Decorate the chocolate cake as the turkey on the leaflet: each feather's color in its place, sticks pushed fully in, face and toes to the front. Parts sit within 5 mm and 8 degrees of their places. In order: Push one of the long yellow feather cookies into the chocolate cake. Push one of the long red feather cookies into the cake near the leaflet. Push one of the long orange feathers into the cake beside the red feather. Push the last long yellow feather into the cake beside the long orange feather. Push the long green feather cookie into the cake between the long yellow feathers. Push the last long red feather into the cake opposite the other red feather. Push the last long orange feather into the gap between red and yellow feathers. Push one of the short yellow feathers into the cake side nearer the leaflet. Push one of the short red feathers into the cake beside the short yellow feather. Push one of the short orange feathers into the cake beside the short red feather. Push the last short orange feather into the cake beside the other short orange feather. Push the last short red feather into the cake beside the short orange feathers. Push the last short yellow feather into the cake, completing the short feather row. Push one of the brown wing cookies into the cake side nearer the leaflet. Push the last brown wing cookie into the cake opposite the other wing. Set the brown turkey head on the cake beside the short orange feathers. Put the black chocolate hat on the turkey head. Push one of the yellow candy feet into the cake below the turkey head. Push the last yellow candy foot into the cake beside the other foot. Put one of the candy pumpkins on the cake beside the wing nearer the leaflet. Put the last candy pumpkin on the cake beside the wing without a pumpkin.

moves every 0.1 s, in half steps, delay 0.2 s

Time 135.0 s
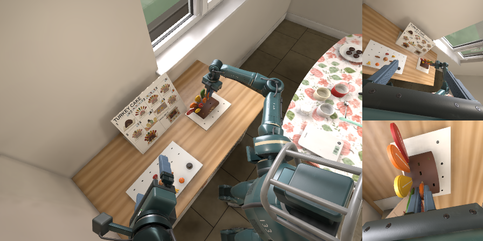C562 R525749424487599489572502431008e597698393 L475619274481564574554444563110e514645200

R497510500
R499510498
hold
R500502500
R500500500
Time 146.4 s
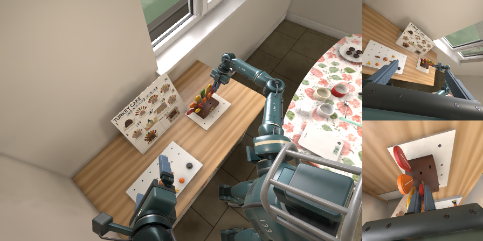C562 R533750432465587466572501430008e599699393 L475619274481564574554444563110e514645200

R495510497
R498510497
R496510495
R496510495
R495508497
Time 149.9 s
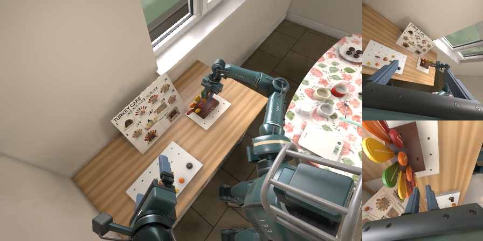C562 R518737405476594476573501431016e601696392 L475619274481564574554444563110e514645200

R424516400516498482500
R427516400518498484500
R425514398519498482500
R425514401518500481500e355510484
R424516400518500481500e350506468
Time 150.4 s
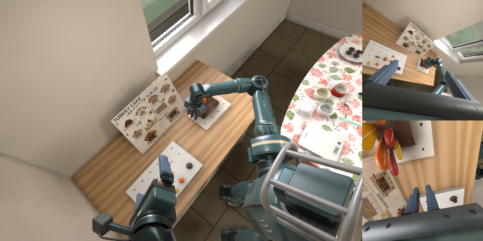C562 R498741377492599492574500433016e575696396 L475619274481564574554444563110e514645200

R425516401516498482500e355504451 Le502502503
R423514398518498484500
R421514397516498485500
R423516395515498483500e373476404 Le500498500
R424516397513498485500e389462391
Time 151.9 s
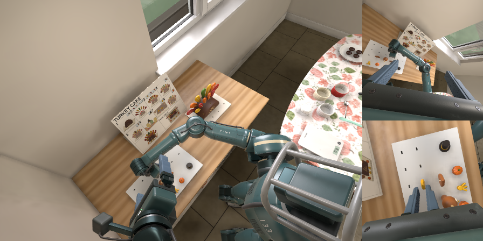C562 R453755315524594523575497434016e502695343 L475619274481564574554444563110e513645199

R504516502499500498503
R508534504500500497500
R511546507
R510546510
R507532509
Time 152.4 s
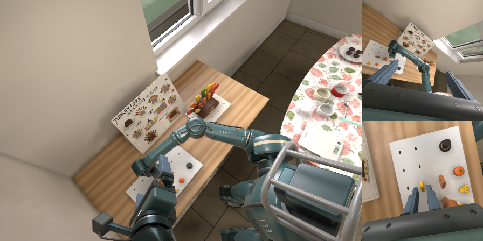C562 R454760315525594524575496434019e502697343 L475619274481564574554444563110e513645199

R505518506
hold
hold
R500500500
hold
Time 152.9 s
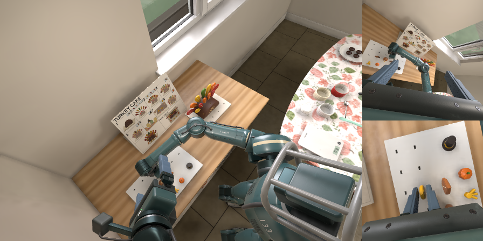C562 R456766317525594524575496434019e503700345 L475619274481564574554444563110e513645199

R500500500500500500494
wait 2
R500500500500500500496
hold
R500500500500500500497
hold
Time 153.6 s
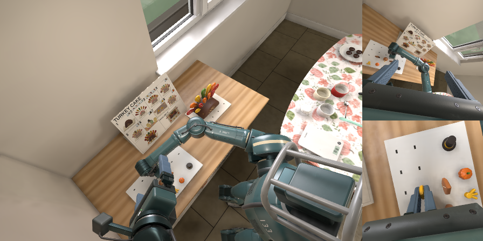C562 R456766317525594524575496434009e503700345 L475619274481564574554444563110e513645199

hold
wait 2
R500480500
R501460502
R509456511
R519464524498500501500
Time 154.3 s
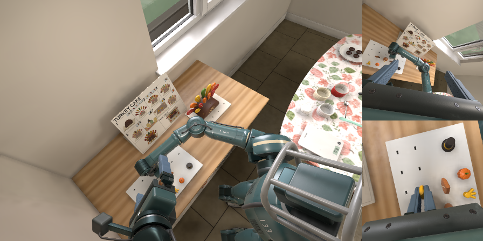C562 R455763317525594524575496434008e503699345 L475619274481564574554444563110e513645199

R537470547495500504500
R554474569493500508500
R568478587492502509500
R577480595490502510500
R579482598487502513500
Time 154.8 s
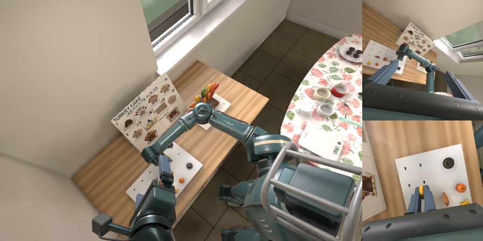C562 R465754329521596520576497435008e510694360 L475619274481564574554444563110e513645199

R578484596486502514500
R581484599486502514500
R579484598486500514500
R579484598484500515500
R578486596484502515500
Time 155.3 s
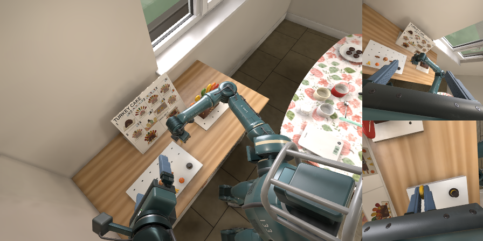C562 R485749355509599508575499434008e541694388 L475619274481564574554444563110e513645199

R579486598484504515500
R579486598482502516500e642520500
R579486598482502516500e630526487
R577486595482502516500e609526480
R575486596482502516500e593524476
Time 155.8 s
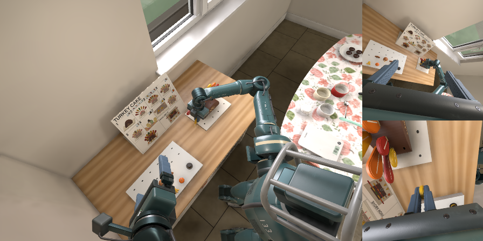C562 R506745382493599492574500433008e581697396 L475619273481564574554444563110e513645200

R577488598484500515500
R578492599486500514500
R578494599486502514500
R577500598486502514500e524510489
R572510598487500513500e506514495
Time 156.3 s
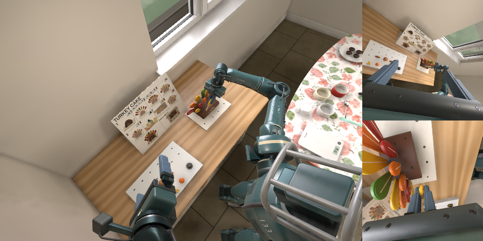C562 R527742409478595477573500432008e605703390 L475619274481564574554444563110e513645199

R565530596489500511500
R553544590490500510500
R528548577493500508500
R501546560495500507500
R483536536
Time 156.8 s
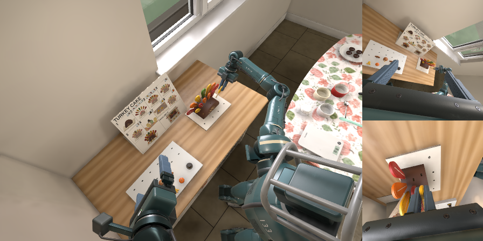C562 R545748435467588466572500431008e605705390 L475619274481564574554444563110e514645200

R477526516
R484514505
hold
hold
hold
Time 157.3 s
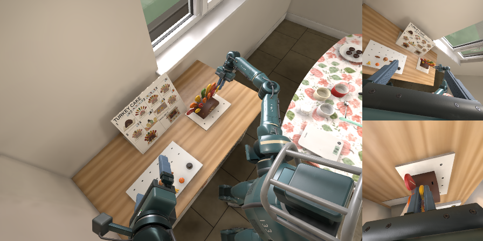C562 R542755441466587465572501431008e595703394 L475619274481564574554444563110e514645200

R498500497
R496502495
R496504495
R496504495
R495504497
R495506497
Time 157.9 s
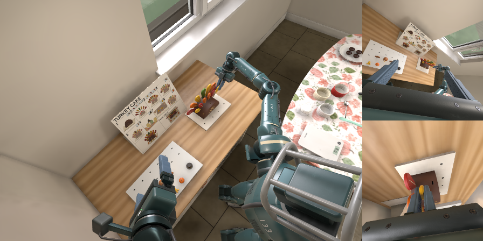C562 R541756441466587465572501431008e595704393 L475619274481564574554444563110e514645200

R493508495
R494508492
R494506492
R495508494
R495508494
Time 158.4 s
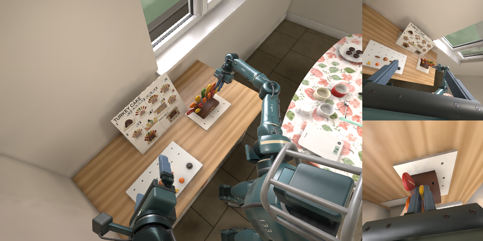C562 R539757439466587465572501431008e596704393 L475619274481564574554444563110e514645200

R495508494
R493506495
R492506493
R492508493
R495508494e503510498
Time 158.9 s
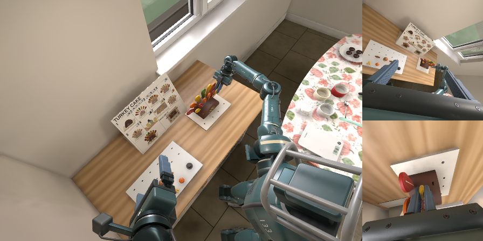C562 R538760438466587465572501431008e596704393 L475619274481564574554444563110e514645200

R495506494
R495504497
R500500500
hold
hold
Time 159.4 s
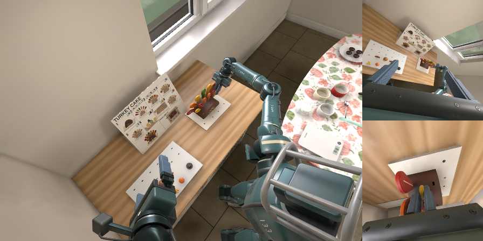C562 R537761436466587465572501431008e597706393 L475619274481564574554444563110e514645200

hold
hold
hold
R500500500500500500507
hold
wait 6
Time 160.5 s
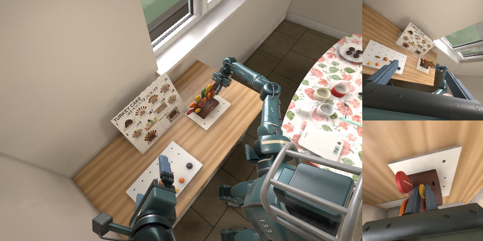C562 R537761436466587465572501431015e597706393 L475619274481564574554444563110e514645200

hold
R507486505
R515464513
R519450511
R517446499
R506444472502500499500
R493440439
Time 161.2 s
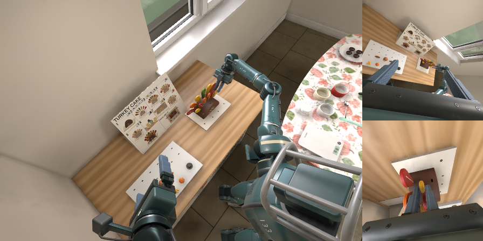C562 R539755438466587465572501431015e597704393 L475619274481564574554444563110e514645200

R475446413502498496500e545514480
R458462395503498495500
R442478388503500495500
R434490384503500495500
R428498386503498495500e491500505
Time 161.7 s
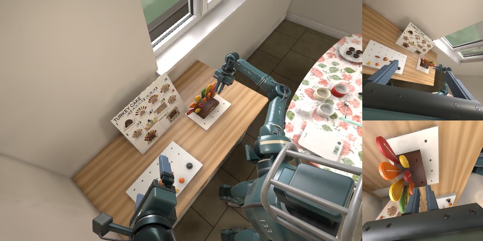C562 R535741421468589467573501431015e607706389 L475619273481564574554444563110e514645200

R427502387502498496500e476500511
R424504390502500496500e461490518
R424506390503500495500e446482522
R424508390505498493500e433482525
R425508391505498493500
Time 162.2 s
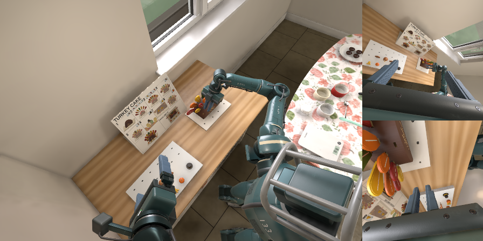C562 R517740390472592471573500431015e604704391 L475619274481564574554444563110e514645200

R425508391505498496500
R426508393505498496500
R426506393505500493500
R423506392505500493500
R422508391503498495500
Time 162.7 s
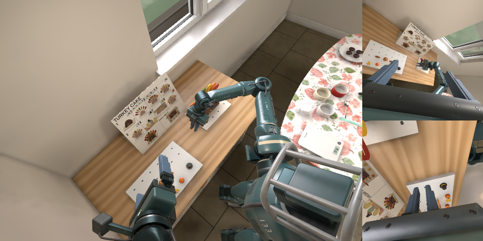C562 R497742360478594475574500433015e580698396 L475619274481564574554444563110e514645200

R423508392505498496500e368474469
R424506394506500495500
R423506395505500496500
R423508392503498495500
R423510392503498495500
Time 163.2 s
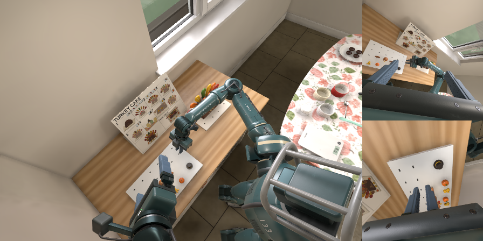C562 R477744331484597480575499434015e544691389 L475619274481564574554444563110e514645200

R423512392505500496500e395492405
R424516394503500498500e407494398
R429522400502500499500
R436530413502500499500
R451536434502500499500
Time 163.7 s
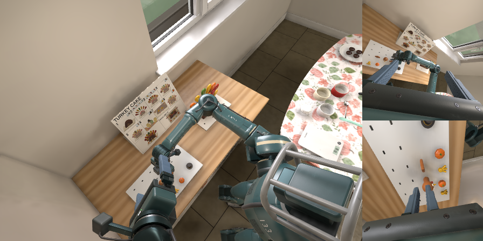C562 R456747301489598483575497434015e514688365 L475619274481564574554444563110e514645200

R469538461
R484530482
hold
hold
hold
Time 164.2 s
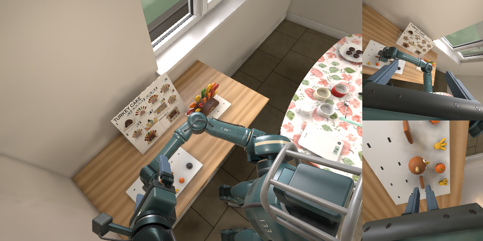C562 R446756285490598484575497434015e504693347 L475619274481564574554444563110e514645200

hold
hold
R498518497500498500504
R495536494
R494548492
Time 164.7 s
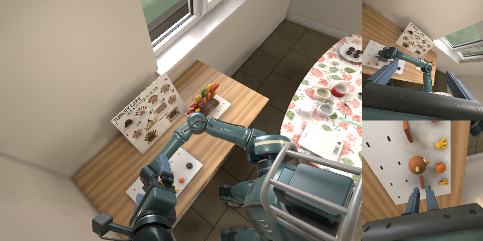C562 R446756285490598484575497434015e504693347 L475619274481564574554444563110e514645200

R494546492
R495534494
R498520497
hold
R500502500
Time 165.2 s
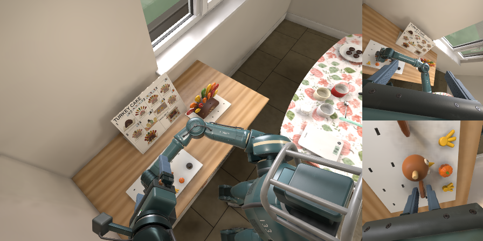C562 R444767283490598484576497435019e503699344 L475619274481564574554444563110e514645200

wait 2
R500500500500498500494
hold
R500500500500500500494
R500500500500502500496
R500500500500500500497
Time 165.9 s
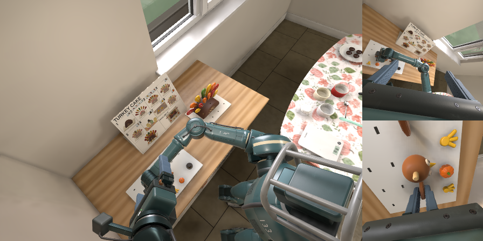C562 R444768283490598484576497436013e503699344 L475619274481564574554444563110e514645200

hold
R498500501500500500497
hold
hold
hold
R498480501
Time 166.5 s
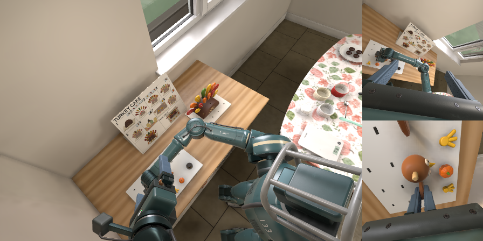C562 R444768283491598484576497435008e503699344 L475619274481564574554444563110e514645200

R498460504
R493454513502500499500
R488462527503500498500
R486470554506500495500
R490476584510500490500
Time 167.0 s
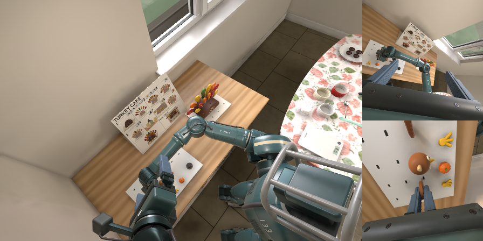C562 R443760285491598485576497435008e503696344 L475619274481564574554444563110e514645200

R512484605514500486500
R536492614519502482500
R557498615522502480500e530478555
R569504614524500479500
R575506614527500476500
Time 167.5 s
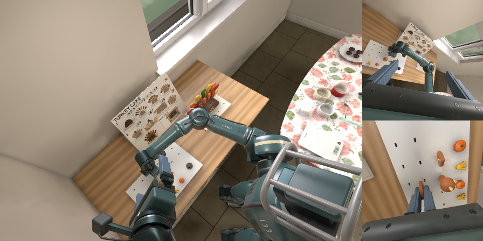C562 R446756311503600498575496434008e506693352 L475619274481564574554444563110e514645200

R577508615529502475500
R576506610529502475500
R579506611529500475500
R581506612529500475500
R579508611529500475500
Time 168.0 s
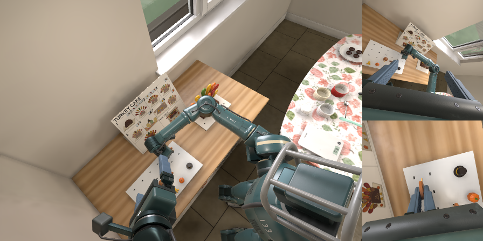C562 R466757341524595522574497433008e515689367 L475619274481564574554444563110e514645200

R579508611527502476500
R578508609527502479500e541498536
R578508609525500480500
R576506603524500481500
R574502592519500485500
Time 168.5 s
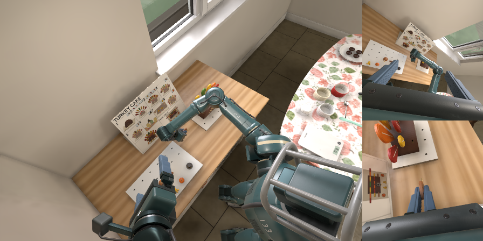C562 R488759372542579544573499432008e527690378 L475619274481564574554444563110e514645200

R568498577514500489500
R553500555509500493500
R537502534
R520502515
hold
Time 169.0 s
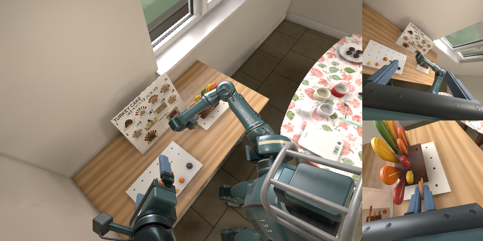C562 R505760392550568554573500432008e540691387 L475619274481564574554444563110e514645200

R500500500
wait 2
R502502503
R504506505500502500500
R505506506
R504504505
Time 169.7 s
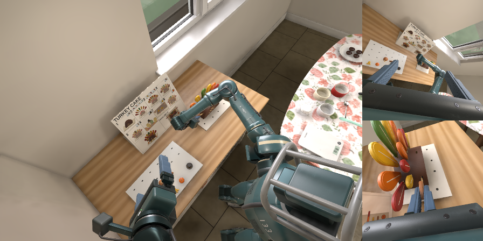C562 R507760394550568554573501432008e543691389 L475619274481564574554444563110e514645200

R507504505
R507506505
R508506507
R506506508
R506506508
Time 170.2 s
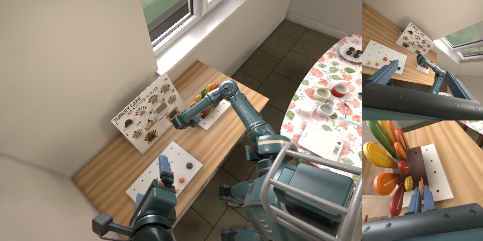C562 R508762395550568554573501431008e544692389 L475619274481564574554444563110e514645200

R507506505
R507506505
R506506508
R506506508
R506506508
